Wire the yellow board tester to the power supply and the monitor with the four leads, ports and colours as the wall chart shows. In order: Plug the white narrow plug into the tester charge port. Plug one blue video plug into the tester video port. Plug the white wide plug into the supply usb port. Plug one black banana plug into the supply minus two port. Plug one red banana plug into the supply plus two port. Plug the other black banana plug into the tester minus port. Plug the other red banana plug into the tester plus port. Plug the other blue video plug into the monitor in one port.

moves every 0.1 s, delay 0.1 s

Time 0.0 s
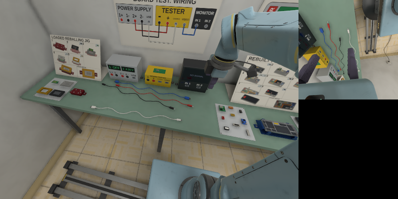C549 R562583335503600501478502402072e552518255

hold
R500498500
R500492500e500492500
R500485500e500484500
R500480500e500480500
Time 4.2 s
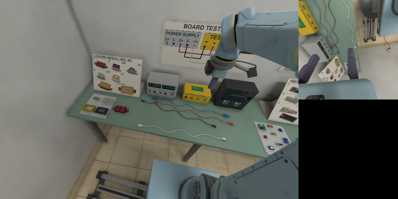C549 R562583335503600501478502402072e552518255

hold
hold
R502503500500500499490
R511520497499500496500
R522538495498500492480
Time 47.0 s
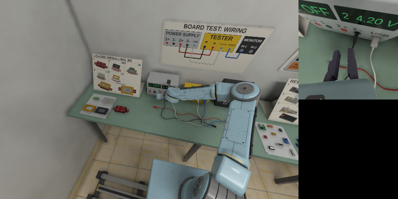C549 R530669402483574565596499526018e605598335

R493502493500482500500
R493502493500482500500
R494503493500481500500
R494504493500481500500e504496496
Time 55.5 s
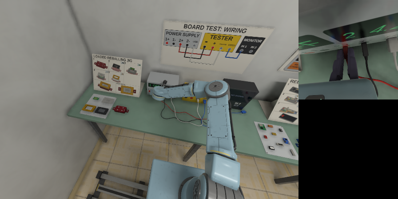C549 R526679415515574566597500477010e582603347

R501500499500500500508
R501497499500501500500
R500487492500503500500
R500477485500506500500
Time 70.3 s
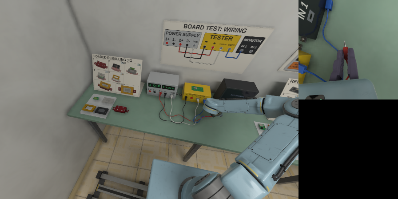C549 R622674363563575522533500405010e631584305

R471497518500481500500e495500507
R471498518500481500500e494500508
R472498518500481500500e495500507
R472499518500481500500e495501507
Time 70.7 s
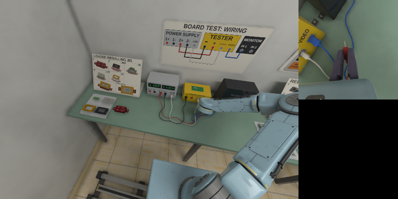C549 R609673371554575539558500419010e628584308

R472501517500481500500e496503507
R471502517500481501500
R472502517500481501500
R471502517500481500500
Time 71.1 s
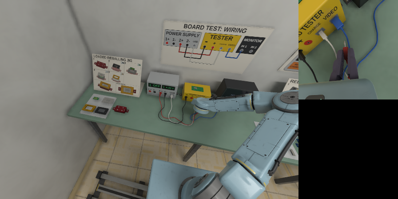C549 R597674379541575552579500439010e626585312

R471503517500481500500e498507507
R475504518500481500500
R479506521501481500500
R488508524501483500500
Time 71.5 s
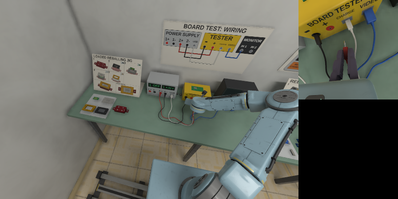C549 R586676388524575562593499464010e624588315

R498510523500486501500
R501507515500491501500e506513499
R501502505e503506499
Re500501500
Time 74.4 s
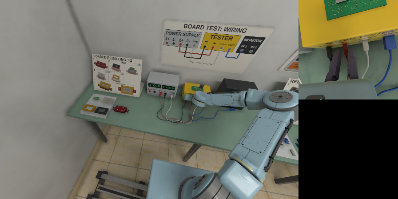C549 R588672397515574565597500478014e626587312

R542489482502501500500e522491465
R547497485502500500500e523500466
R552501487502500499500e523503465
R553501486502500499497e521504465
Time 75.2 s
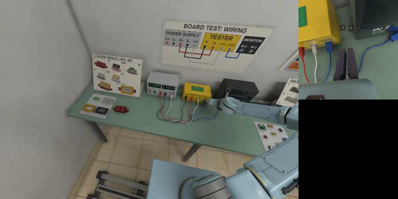C549 R629669383516570570597500477005e643587283

R548509487502501499500e512513476
R544514488502500500500e512518479
R530523492502500500500e512527485
R514527497e511535492
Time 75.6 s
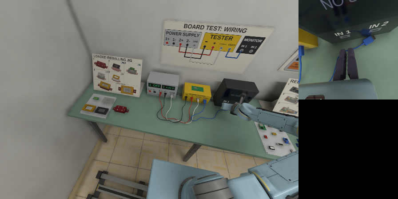C549 R649675378517567572597500477005e648595274

R505520499
hold
hold
hold
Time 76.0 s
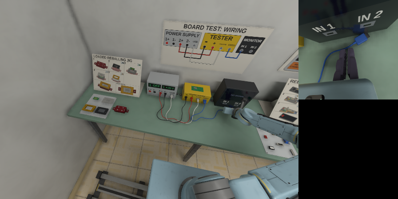C549 R651681377517567572597500477005e650602273

R501503508501500500500
R503506516
R504509518
R503508514
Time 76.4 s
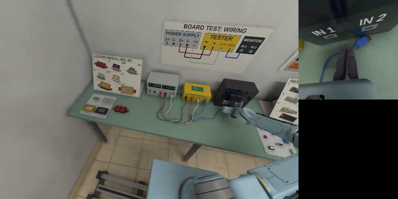C549 R652683382517566573597500477005e649604278

R502508509
R501508505
R501508502
R500507500
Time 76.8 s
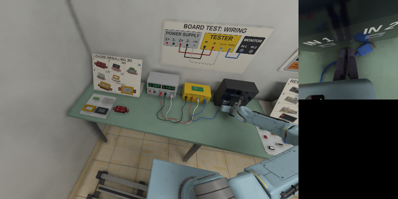C549 R653687385517566573597500477005e649608281

R498504492
R496501483e507509479
R495500478e508511474
R495500478e507509474
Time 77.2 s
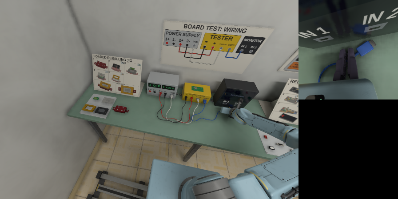C549 R652688380517566573597500477005e651611273

R495500480e505505478
R496499481500500500503e504503479
R498489489500502500500e502496486
R500479497500505500507e499485497
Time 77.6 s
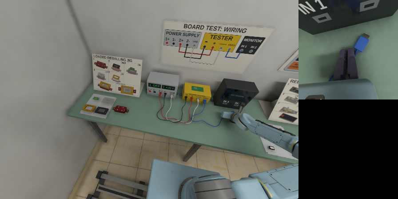C549 R650687372518566573597500476005e653612265

R501479500500510500500
R502483499500515500506
R503486497500517500500
R502487497500518500506
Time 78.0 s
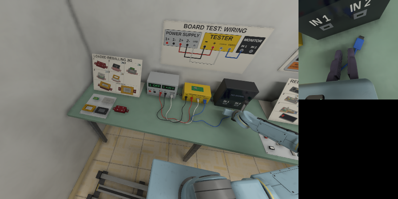C549 R651679371530566569592500460017e652606267

R502488496500518500500e497492511
R502489496500518500504e496491513
R502491496500518500500e495489515
R501492497499518500503e494490518
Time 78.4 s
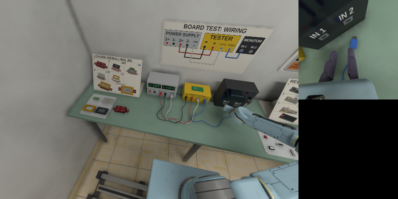C549 R652674369547566558577500437027e650602272

R502494496499518500500
R502497495500518500500
R501500495500518500500e491489522
R501502496500518500500e488485526
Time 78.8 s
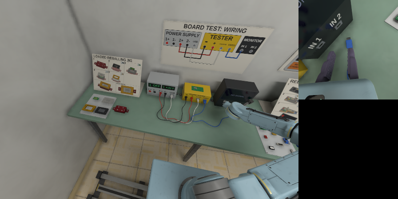C549 R652672367561566543557500418030e647598281

R501505496499518500500e486485528
R500507495499518500500e485487528
R500510495500518500500e486491526
R500513495500517500500e486497527
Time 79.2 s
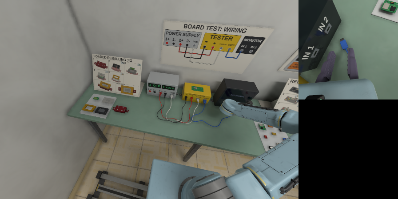C549 R653674365570567524533500406030e641593293

R501521496500517501500e485502529
R500526497500515501500e485506529
R500518499500509500500
hold
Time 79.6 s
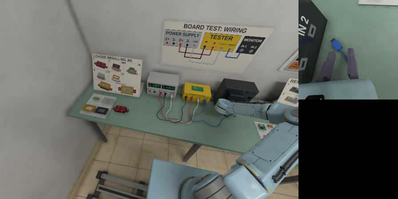C549 R653683364574567508510500400030e636595303

hold
hold
R503501503499492500500e500495498
R506501506499484500500e501490494
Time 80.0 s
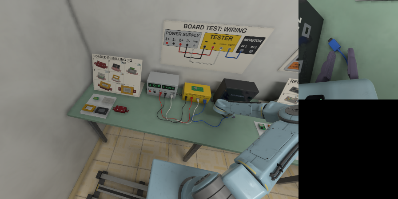C549 R653684364574567508510500401030e636594303

R507501507500481500500e504492489
R507502507500482500500e508498485
R507501508500482500500
R507501508500482501500
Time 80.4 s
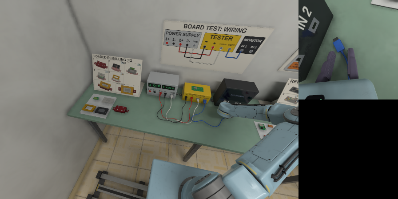C549 R656684367569567527537499407030e638592298

R508503507500482501500
R508504508500483500500
R507507507500489500500
R506509505501496500493
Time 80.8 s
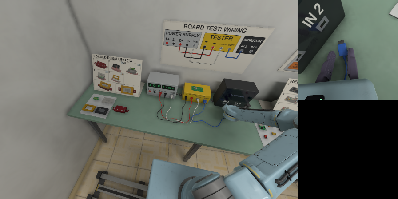C549 R660686371560567543559499420030e642594292

R503508504e504511498
R500505503500500500500
R498502502
hold
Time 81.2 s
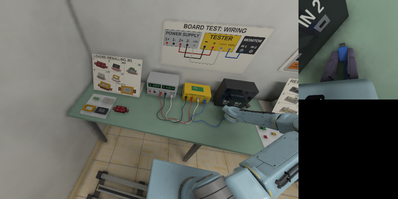C549 R661688372559567545561499421022e643597292

hold
R500501500500500500478
hold
hold
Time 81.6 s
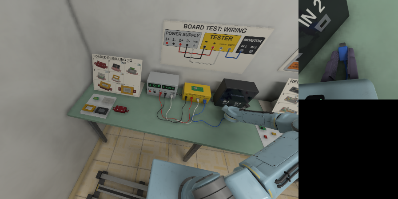C549 R660688372559567545561500421021e643597292

hold
R500499500500499500500
R499484500500496500500
R497468501500492500500
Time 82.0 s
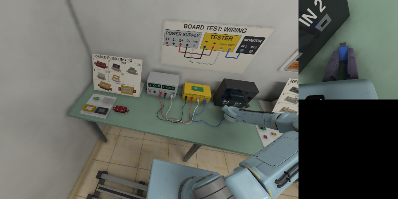C549 R660688372558567546562500421020e642595291

R492466501500488500500
R487475501500484500500e501480480
R484483501500482500500e503488481
R483490501500481500500e504493483
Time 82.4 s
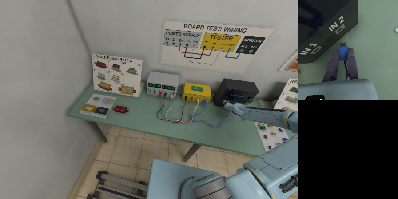C549 R656675373548567556576499436020e642585284

R483496502500481500500e505499485
R483501501500481500500e508507484
R484505504500482501500e511517484
R487508508500482500500e512524487
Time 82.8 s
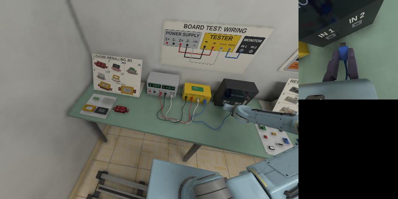C549 R648674373530567568592499460020e646588277

R494511516500486500500e509526497
R500511521500491500500e504521508
R501508515
R501503504500499500500
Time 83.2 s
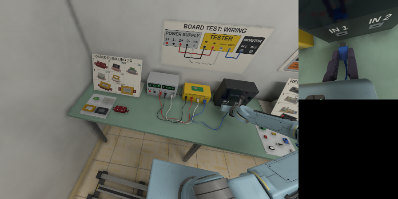C549 R646678380517567572597499477020e648596278

hold
hold
R502500506
R504500511
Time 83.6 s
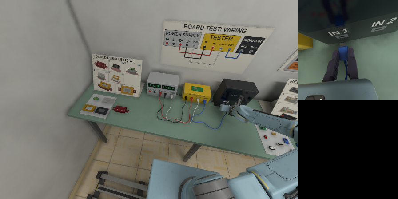C549 R646679381517567572597499477020e647597279

R503501512
R502500510
R502500510
R503500512
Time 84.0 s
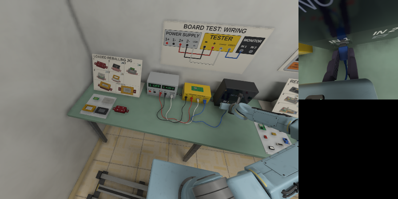C549 R648679385517568572597499478020e646596284

R503500511
hold
R501500502
R500500498
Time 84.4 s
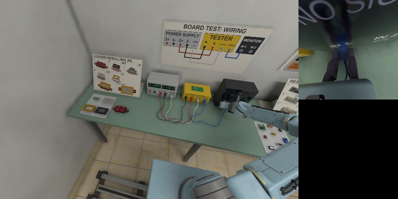C549 R648679387517568571598499478020e645596285

hold
R500500498
hold
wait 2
R501500498500500500507
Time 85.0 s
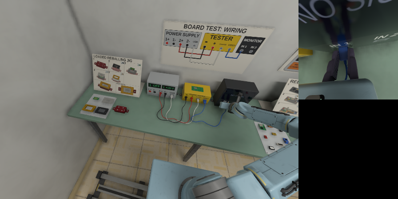C549 R648679386517567572597499478020e646597284

R501500499
R501500499500500500510
R502500499500500500508
R501498499
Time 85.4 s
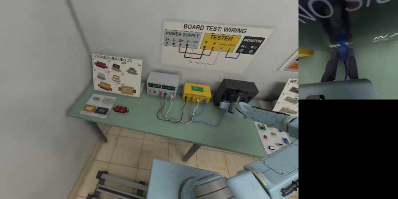C549 R648679386517567572598499478030e646597284

R499489492
R496478483499500500506
R495469475
R494464472498500501516
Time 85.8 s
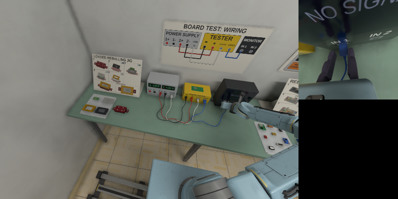C549 R647672381517568572598499478034e645587278

R494463470496500502500
R493462469495500501519
R493462467495500501500
R493463467495500502519
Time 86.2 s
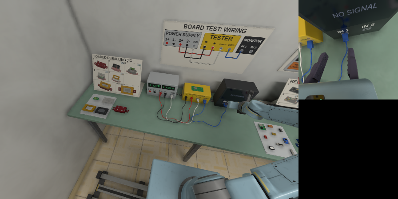C549 R645656368516572568597499478059e635564269

R493463469495500502500
R494465471495500501500
R496477481
R499492493
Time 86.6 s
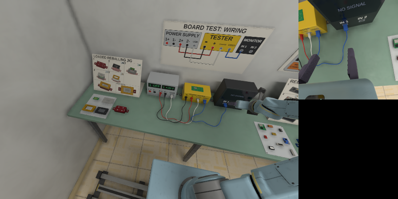C549 R642640355515576563597499478072e619544266

hold
hold
hold
hold
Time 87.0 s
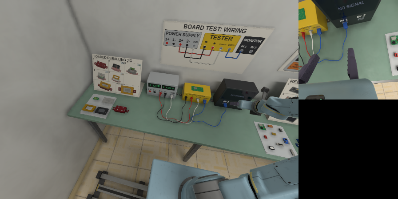C549 R642640354515576563597500478072e618543266

hold
hold
hold
hold
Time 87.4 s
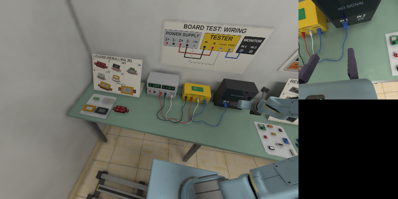C549 R642640354515576563597500478072e618543266

hold
hold
hold
hold
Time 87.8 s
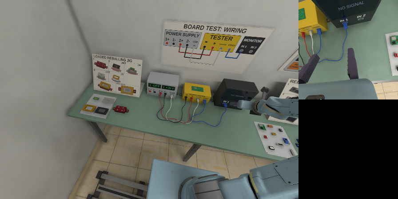C549 R642640354514576563597500478072e618543266

done
